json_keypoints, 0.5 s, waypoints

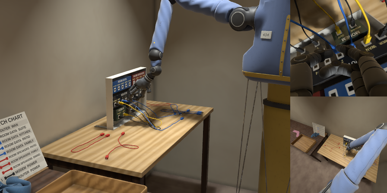R 369 -875 998, 28 -59 -76, 93 -5 37, 0, tips 0 -24 168, 15 2 172, -15 -25 119. Base. Camera 1989 820 1573, -70 -68 -23, -69 72 0
{"arm": {"points": [335.7, -804.1, 1089.2, 359.5, -874.5, 994.4, 378.0, -875.4, 1001.9], "thumb": [0.0, -24.3, 168.3], "index": [15.2, 2.3, 172.3], "middle": [-15.2, -25.4, 118.8]}, "base": [0.0, 0.0, 0.000]}

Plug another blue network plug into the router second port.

{"arm": {"points": [349.4, -808.2, 1091.7, 363.2, -881.4, 997.1, 382.5, -882.8, 1003.2], "thumb": [0.0, -9.4, 162.5], "index": [15.2, -22.5, 155.6], "middle": [-15.2, -25.4, 118.6]}, "base": [-0.3, -0.3, 0.000]}
